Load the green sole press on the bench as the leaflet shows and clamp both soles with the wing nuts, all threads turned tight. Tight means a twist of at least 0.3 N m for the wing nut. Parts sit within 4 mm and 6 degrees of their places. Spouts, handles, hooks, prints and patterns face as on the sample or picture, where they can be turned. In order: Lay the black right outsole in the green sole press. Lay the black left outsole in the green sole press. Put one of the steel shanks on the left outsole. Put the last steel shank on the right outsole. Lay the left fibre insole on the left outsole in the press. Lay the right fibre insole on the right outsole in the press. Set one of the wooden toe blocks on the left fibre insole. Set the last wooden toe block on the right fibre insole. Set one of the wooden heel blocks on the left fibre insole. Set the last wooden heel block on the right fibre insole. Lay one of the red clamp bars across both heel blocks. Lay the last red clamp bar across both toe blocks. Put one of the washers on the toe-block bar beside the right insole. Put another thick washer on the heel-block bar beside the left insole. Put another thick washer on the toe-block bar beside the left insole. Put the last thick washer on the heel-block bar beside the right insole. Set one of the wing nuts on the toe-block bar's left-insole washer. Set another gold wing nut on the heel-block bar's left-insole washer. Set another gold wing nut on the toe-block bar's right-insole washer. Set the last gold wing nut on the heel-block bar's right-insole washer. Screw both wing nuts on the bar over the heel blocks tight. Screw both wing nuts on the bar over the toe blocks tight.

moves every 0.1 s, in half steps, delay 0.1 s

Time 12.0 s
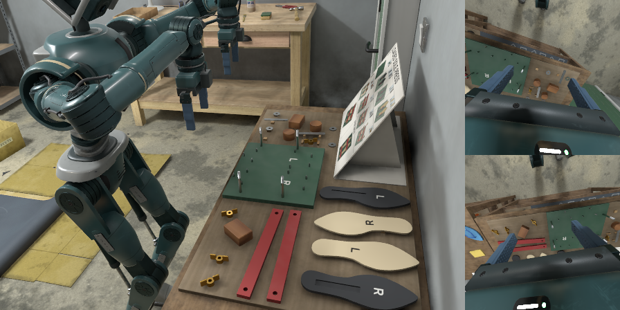C532 R467613480499600500521500598110e427575419 L489612566500600500521500598110e467575637

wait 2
L504500497498498498500
L511502493495498495500
L518504488493496491500
L524504485489494489500
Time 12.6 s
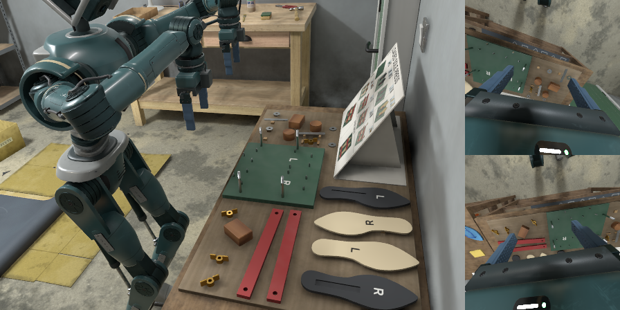C532 R467613480499600500521500598110e427575419 L491612565504600497520502598110e467576637

L531502480486492484500
L537500478482492482500
L544498473478492479500e493500509
L550494470477492475500
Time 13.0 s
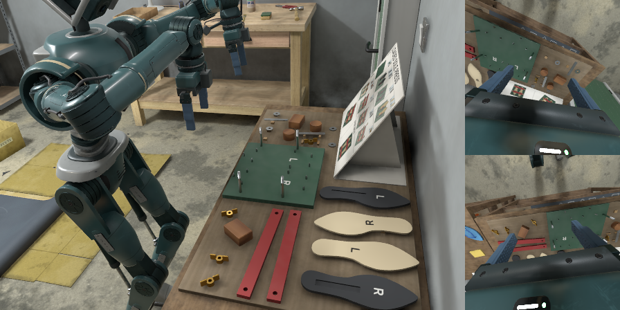C532 R467613480499600500521500598110e427575419 L500613560517597485515513598110e466577638

L554486468475492471500
L559480467472492468500
L562474467468492466500
L564464468466494464500e490510515
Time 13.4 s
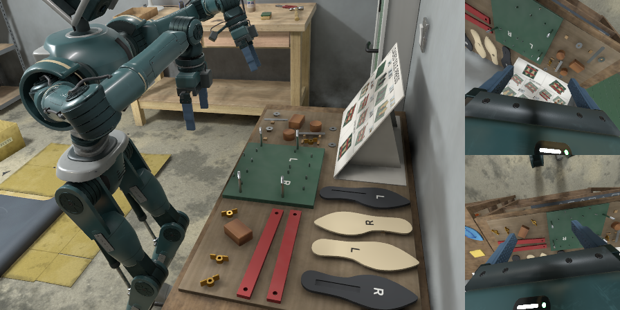C532 R467613480499600500521500598110e427575419 L512609553540585467514530595110e465579640

L561454465465498459500e488506517
L557444467463502457500e488508515
L548436468463506457500e488512517
L538428470463510455500e486512518
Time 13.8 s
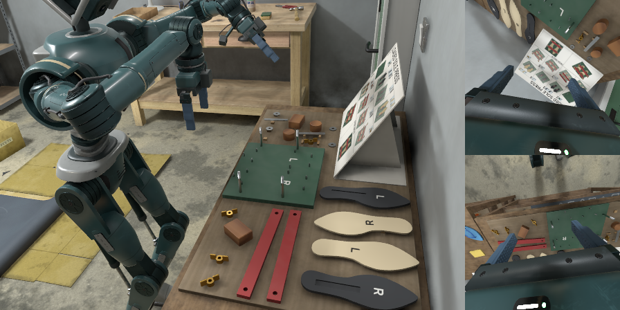C532 R467613480499600500521500598110e427575419 L525597545562557447527548584110e463581643

L524420471465514453500e486512518
L506418470468520452500e486514518
L489418472470524452500e486516518
L471422474472530452500e486512514
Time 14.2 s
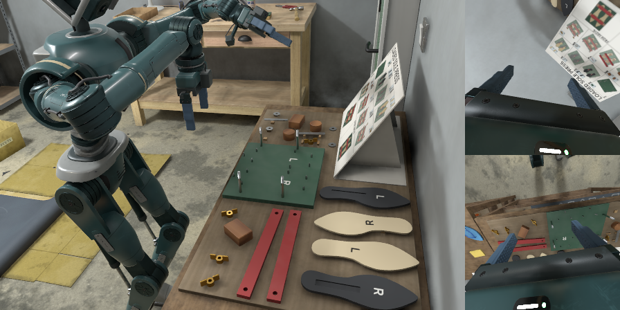C532 R467613480499600500521500598110e426575419 L526577538566513426560551562110e460584647

L451430476475536455500e484510516
L432442477482540453500e484512516
L416452479488544454500
L398460481491550457500
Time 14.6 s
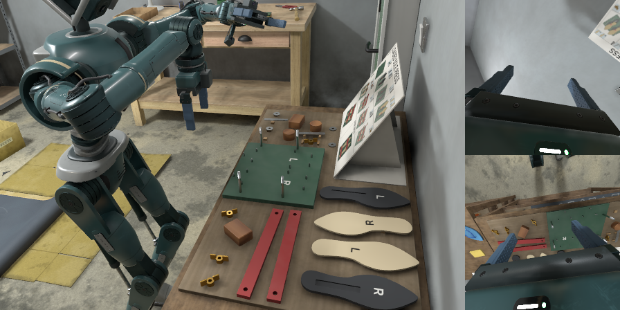C532 R467613480499600500521500598110e427575419 L513566534543487411587534536110e456586651

L383472485497554457500e489506509
L372488490505556458500e491508507
L370510496515558462500e493504505
L372528504523556463500e493498505
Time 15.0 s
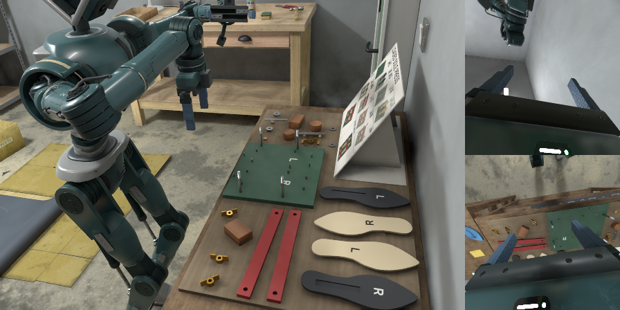C532 R467613480499600500521500598110e426575419 L486563532498484401600504497110e454587653

L381550515533552464500e493498505
L400570528542548467500e496498503
L423584539550540470500e498496500
L445592550554532470500e496498503
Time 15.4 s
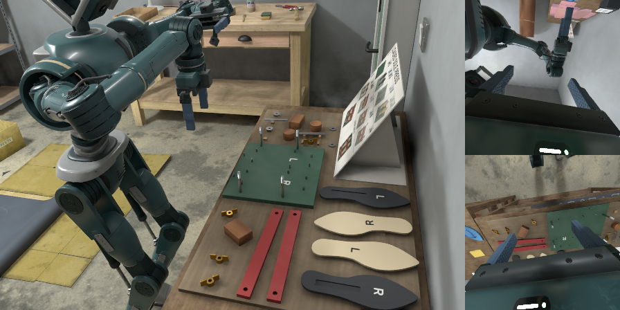C532 R467613480499600500521500598110e426575419 L464578538463518409591487460110e452586654

L466596560558524471500e496496501
L486592567562516473500e498500504
L503584573562508475500e498498502
L517576577560502475500e498496502
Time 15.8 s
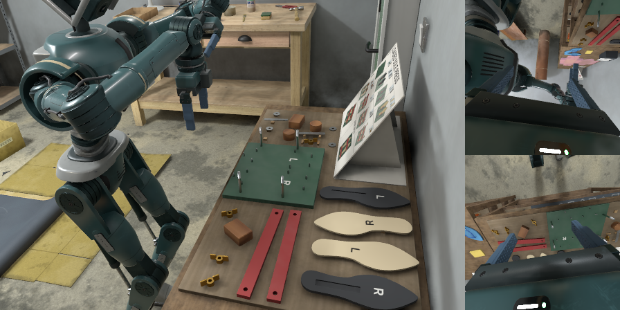C532 R467613480499600500521500598110e426575419 L460598552461563433582491444110e451586655

L526564580557496477500e498498502
L530550580553492478500e498500502
L533540579551488478500
L535528575547486480500
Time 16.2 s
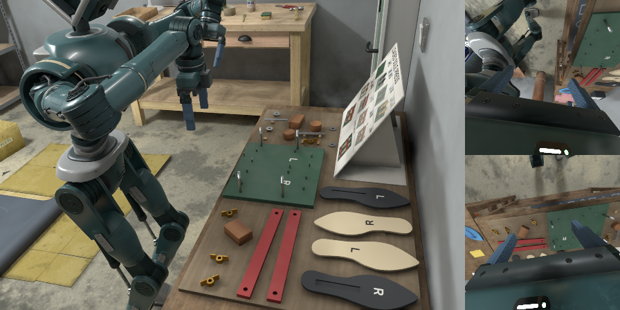C532 R467613480499600500521500598110e427575419 L466610570477590463585500447110e450586656

L532518568541484481500
L531510562536484482500
L525504556530484486500e500502500
L522500549526486487500e500506502
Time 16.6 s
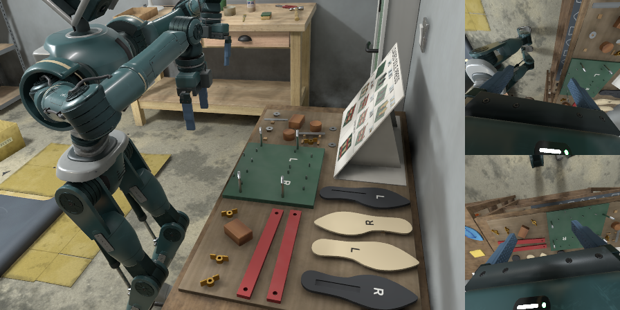C532 R467613480499600500521500598110e427575419 L473612584492599487591502459110e449585656

L517500540522488489500e500502500
L512498530517490492500
L508498519511492493500
L505500511506496497500
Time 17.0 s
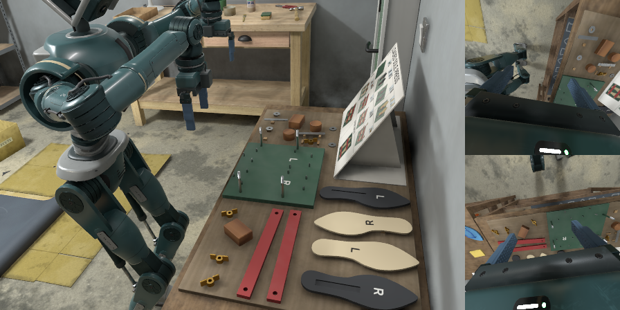C532 R467613480499600500521500598110e426575419 L476612591500600499594500466110e449585656

hold
hold
L500500500
B503501506
B508502519
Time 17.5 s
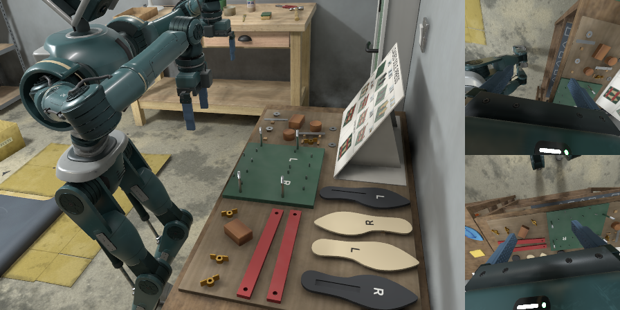C532 R467613480499600500521500598110e428575420 L476612591500600501594500467110e448585657

B514504533
B520507545
B525509556
B528510565
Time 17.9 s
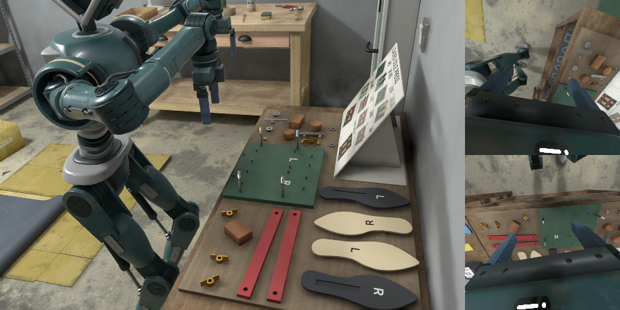C532 R480613491499600500510500599110e451575428 L477612602500600501597500477110e441585666

B530510570
B531511573
B531511573
B530511569
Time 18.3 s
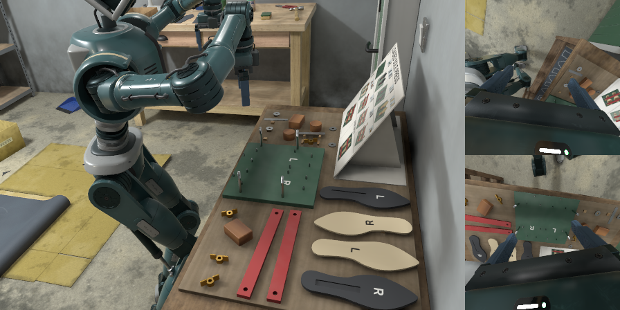C532 R502613516499600500489500599110e488575448 L475612624500600500600500499110e426585678

B527510563
B523508555
B518506543
B513504530
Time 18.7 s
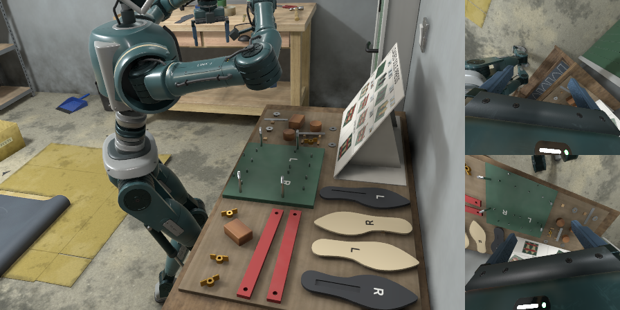C532 R516613541499600499470501596110e513575470 L469612642500600500598500517110e412585685

B507502517
hold
hold
hold
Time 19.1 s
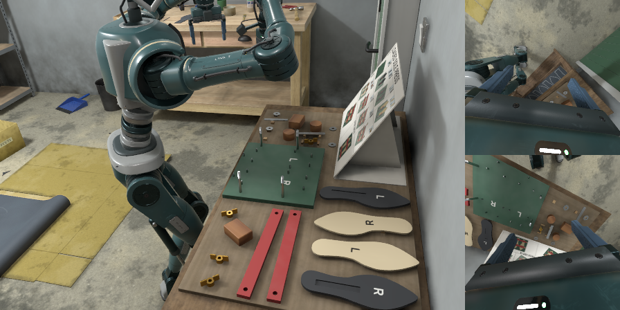C532 R519613547499600499466500594110e517575474 L467612646500600500598500522110e410585686

hold
hold
R502500484500510500479
R506500465500524498500
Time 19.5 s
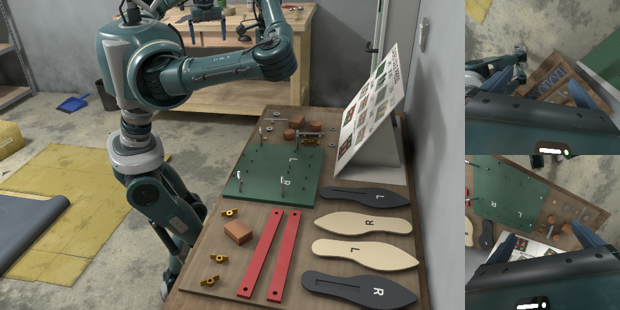C532 R519613546499600499467500594109e516575472 L467612646500600500598500522110e410585686

R512500433500546498500
R518500405500566498500
R522500388500580496500
R523500378499586496500
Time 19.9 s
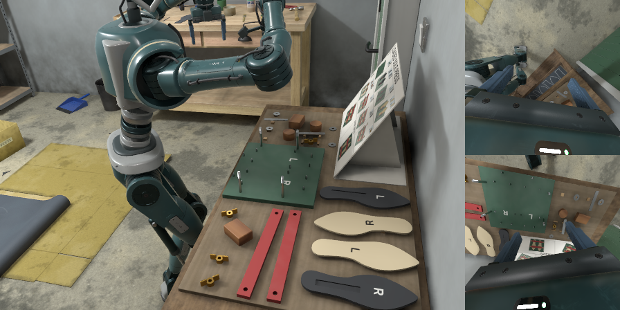C532 R522613530501600500507500600089e507578455 L467612646500600500598500522110e410585686

R524500376500586496500
R524500376501588494500
R524500376501588494500
R524500374503588494500
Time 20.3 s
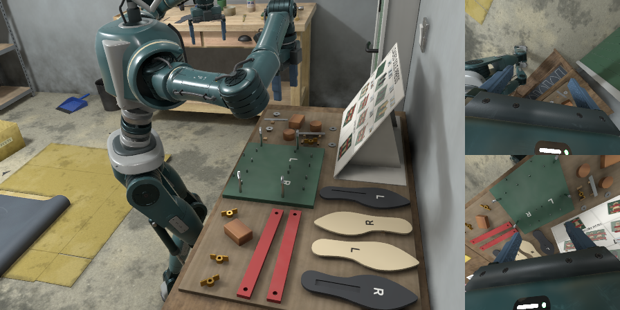C532 R527613503504600498567498574089e491584438 L467612646500600500598500522110e410585686

R524502376503586494500
R524504376503586494500
R524520376505588495500
R524540376505588495500
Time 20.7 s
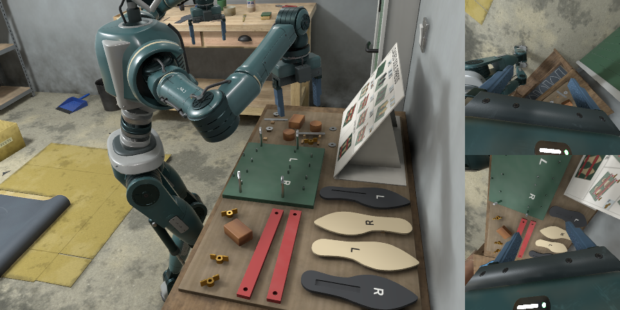C532 R533614475507600497598494516089e475590429 L467612646500600500598500522110e410585686

R525562378505586493500e438526478 Le500500502
R525578376507586493500
R525586376507586493500
R526588374507586493500
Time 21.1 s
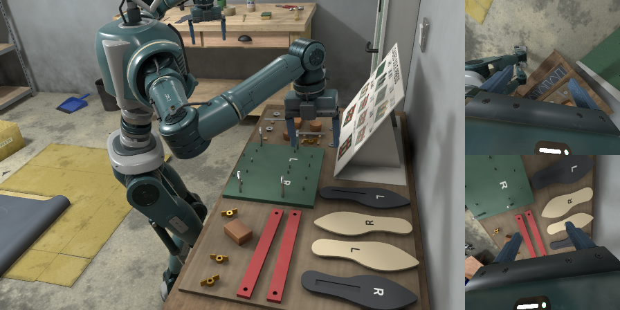C532 R538629448509600497587490451089e463594425 L467612646500600500598500522110e410585686

R527586376509586491500
R527586378509586491500e496508501
R527588378509586491500
R529588381509584491500
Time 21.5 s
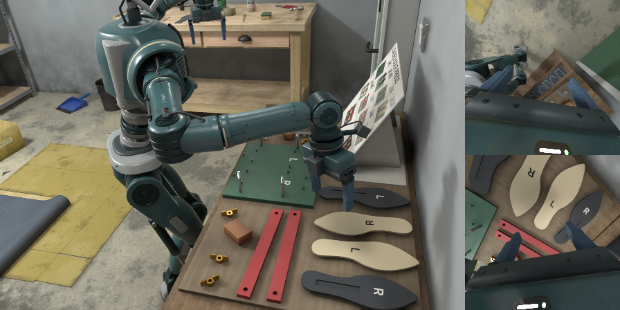C532 R543648420512599496537492408089e462595425 L467612646500600500598500522110e410585686

R526586386509580491500
R525580398509572493500
R519560426507552495500
R516534456503530494500
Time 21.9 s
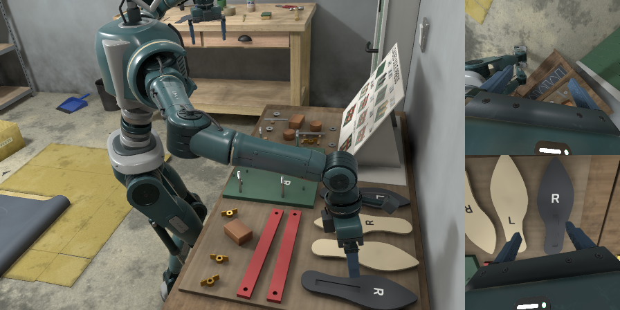C532 R547666396514599495480498402089e474593428 L467612646500600500598500522110e410585686

R508516481500514496500
R505504495
R504500500
hold
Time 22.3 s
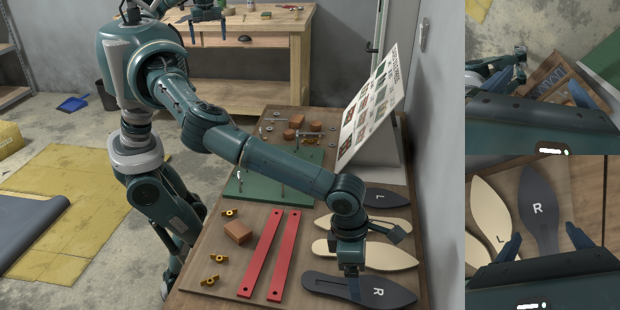C532 R548669392516599495471500404089e476593429 L467612646500600500598500522110e410585686

hold
hold
R500508500
R498518502
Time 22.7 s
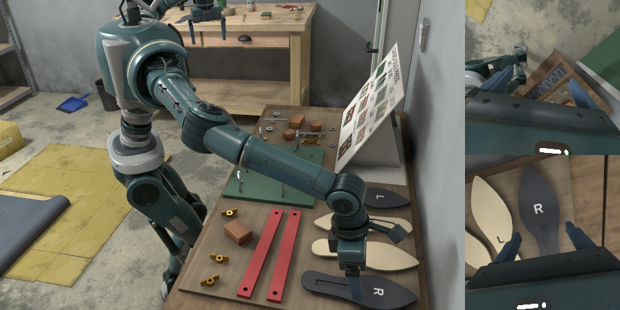C532 R549669392516599495471499404089e477594430 L467612646500600500598500522110e410585686

R498528502
R498534502
R498526500
R500516500
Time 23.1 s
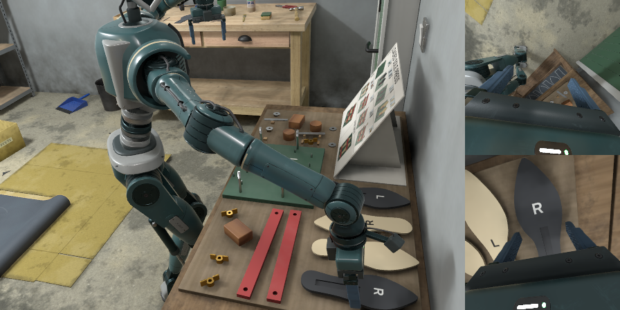C532 R548675392516599495471499404089e479594430 L467612646500600500598500522110e410585686

hold
hold
hold
hold
R500500500498500500497
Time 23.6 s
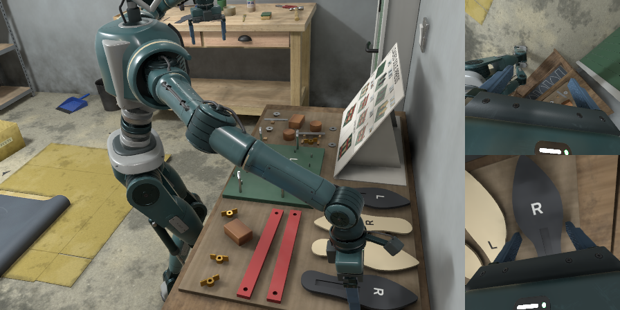C532 R548676392516599495471499404089e479594431 L467612646500600500598500522110e410585686

hold
R500500500500500500497
hold
R500500502500500500497
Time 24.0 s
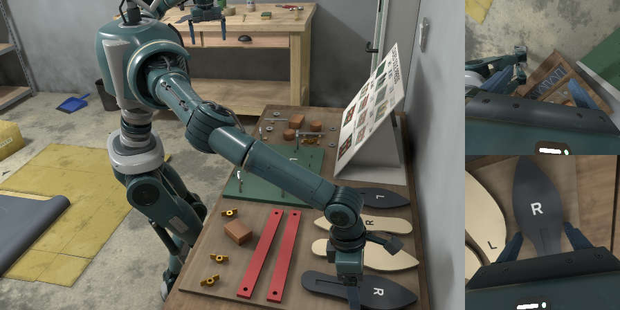C532 R548676392516599494471499404083e479594431 L467612646500600500598500522110e410585686

hold
R500500500500500500497
hold
R500500500500500500497
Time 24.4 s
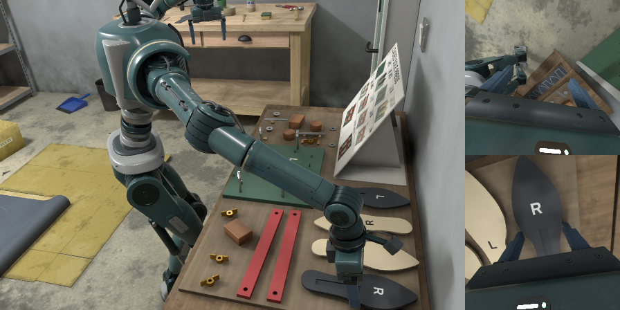C532 R548676392516599494471499404077e479594431 L467612646500600500598500522110e410585686

hold
R500498500
R500486502
R497470508
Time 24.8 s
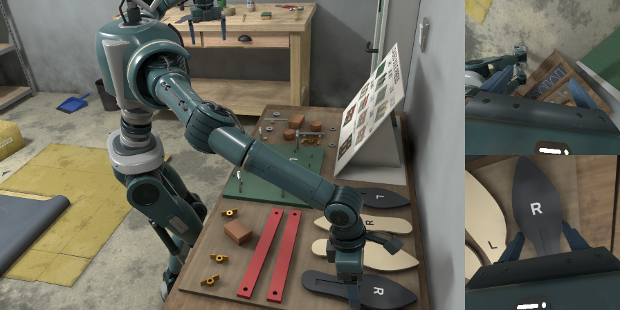C532 R548675393516599494471499404077e478594430 L467612646500600500598500522110e410585686

R488446529502500500500
R479426554502500500497
R472416579e416512477
R464420598498500500497e422516482
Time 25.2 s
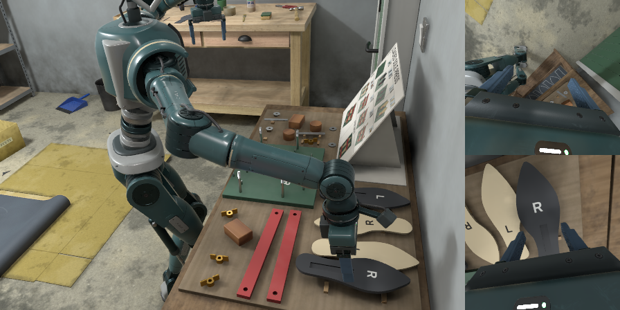C532 R544661404516599495471500404072e463595425 L467612646500600500598500522110e410585686

R460434610e433514490
R467458591500500500497
R482484546
R495500511502500502497
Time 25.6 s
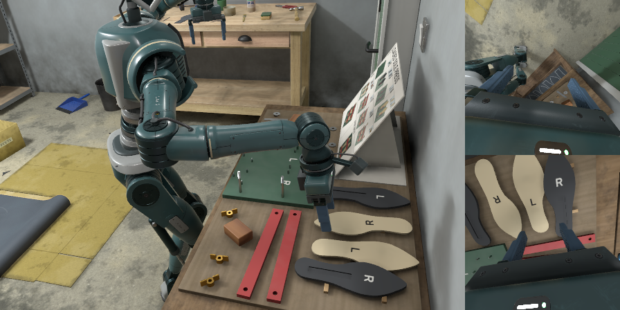C532 R538651421517598493471498404066e453596424 L467612646500600500598500522110e410585686

hold
R502502502502500502497
R500500502
R500500500500498500497
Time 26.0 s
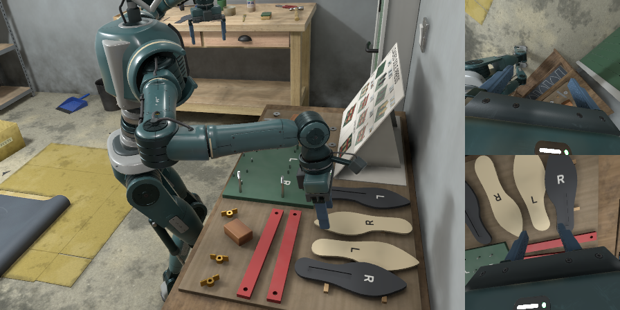C532 R538651422516599494471499404060e454596424 L467612646500600500598500522110e410585686

hold
R500500500500500500497
hold
R500500500500500500497
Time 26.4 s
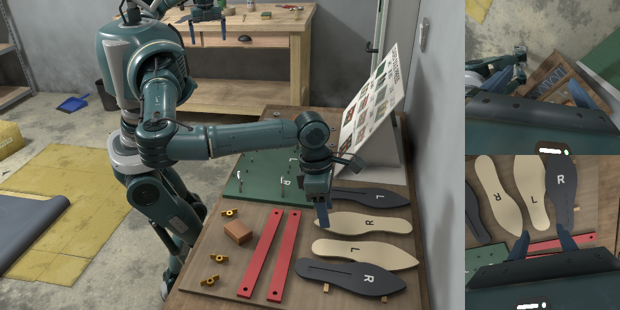C532 R538651421516599494472499404054e454596424 L467612646500600500598500522110e410585686

hold
R500500500500500500497
hold
R500500500500500500497
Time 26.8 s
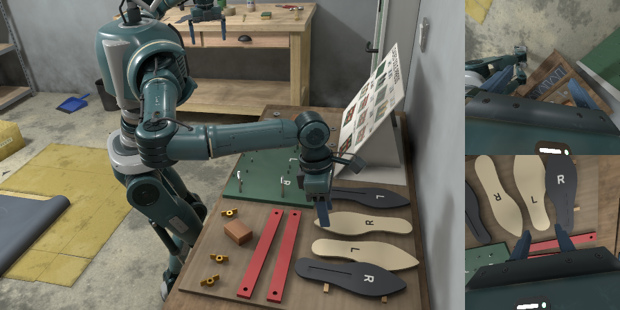C532 R538651421516599494472499404048e454596424 L467612646500600500598500522110e410585686

hold
R500500500500500500497
hold
R500500500500500500497
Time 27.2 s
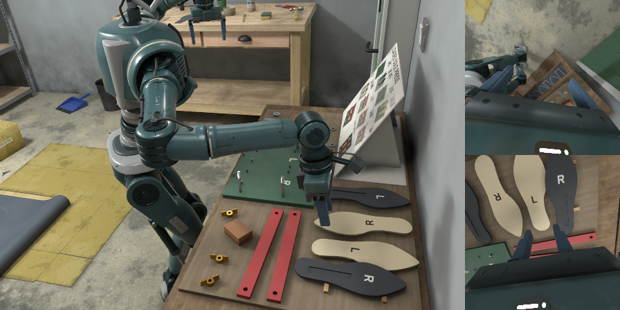C532 R538651421516599494472499404042e454596424 L467612646500600500598500522110e410585686

hold
R500500500500500500497
hold
R500500500500500500497
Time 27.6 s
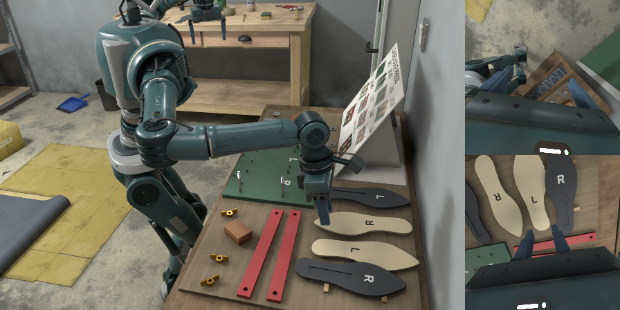C532 R538651421516599494472499404036e454596424 L467612646500600500598500522110e410585686

hold
R500500500500500500497
hold
R500500500500500500497
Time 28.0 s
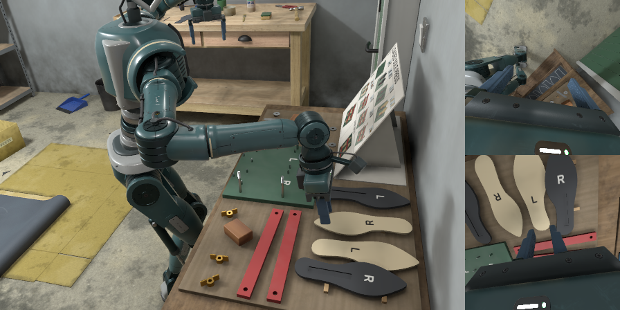C532 R538651421516599494472499404030e454596424 L467612646500600500598500522110e410585686

hold
R500500500500500500497
hold
R500500500500500500497
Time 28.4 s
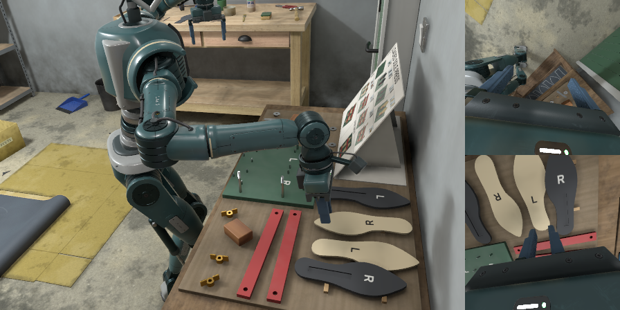C532 R538651421516599494472499404024e454596424 L467612646500600500598500522110e410585686

hold
R500500500500500500497
hold
R500500500500500500497
